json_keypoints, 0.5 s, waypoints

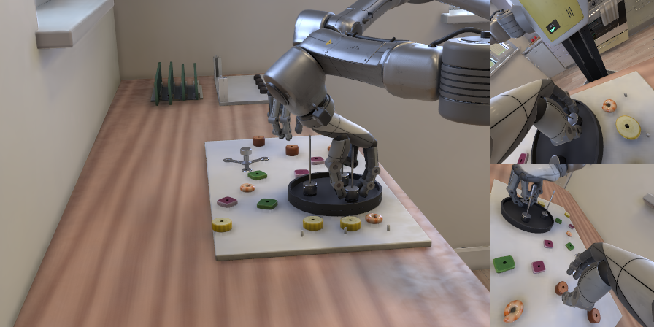R 623 -309 66, 1 0 -100, 70 71 0, 35, tips 14 25 134, 26 76 135, 7 76 135, -11 43 71. L 563 -1 43, 1 0 -100, 94 34 1, 22, tips 15 -31 134, 26 -69 135, 6 -68 135, -11 -47 60. Base. Camera 824 1085 473, -7 -94 -32, -100 8 -3
{"right": {"points": [622.3, -309.0, 186.4, 603.7, -328.5, 66.3, 642.3, -289.7, 66.5], "thumb": [14.4, 25.0, 134.0], "index": [25.5, 75.8, 135.4], "middle": [6.7, 76.1, 135.4], "ring": [-10.6, 43.5, 71.2]}, "left": {"points": [562.0, -1.5, 163.0, 582.8, 5.7, 43.2, 543.5, -8.4, 42.8], "thumb": [15.3, -30.6, 133.5], "index": [25.9, -68.8, 135.2], "middle": [5.9, -68.3, 135.1], "ring": [-10.8, -46.6, 60.3]}, "base": [0.0, 0.0, 0.000]}

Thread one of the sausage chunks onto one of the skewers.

{"right": {"points": [622.3, -308.5, 186.3, 603.6, -328.1, 66.2, 642.4, -289.1, 66.4], "index": [25.6, 75.3, 135.5], "middle": [7.4, 76.3, 135.2], "ring": [-10.6, 43.5, 71.3]}, "left": {"points": [562.8, -1.6, 162.2, 567.5, 23.5, 42.6, 559.1, -23.2, 41.8], "thumb": [15.4, -28.3, 133.9], "index": [25.9, -71.5, 135.1], "middle": [6.9, -72.8, 135.1], "ring": [-10.8, -45.7, 66.3]}}
